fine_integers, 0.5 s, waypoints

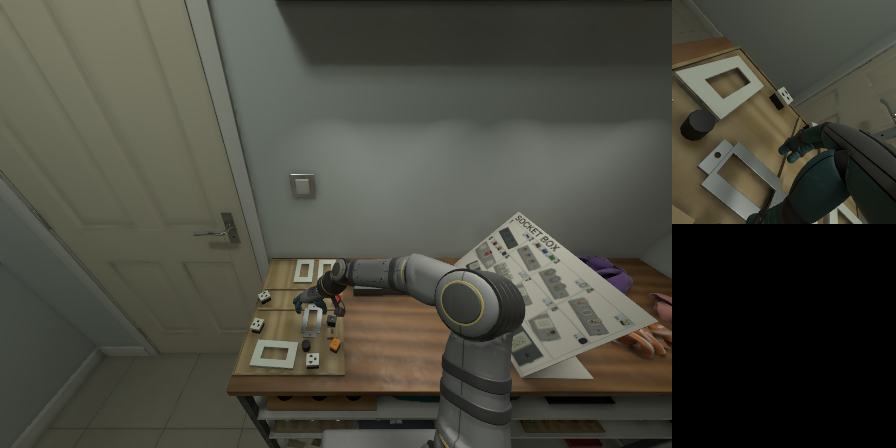R 452 232 59, 9 -2 -100, 14 99 -1, 66, tips 13 0 104, 21 78 105, 5 79 105. Base. Camera 29 159 677, 82 0 -57, 0 -100 0
45187,23194,5935,2061,30431,-184,6593,1293,4,10408,2054,7828,10547,540,7884,10510,0,0,0

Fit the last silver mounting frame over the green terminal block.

44379,23540,4571,975,30509,-32,6612,1284,-29,10450,2054,7848,10545,536,7805,10519,-1,-24,0
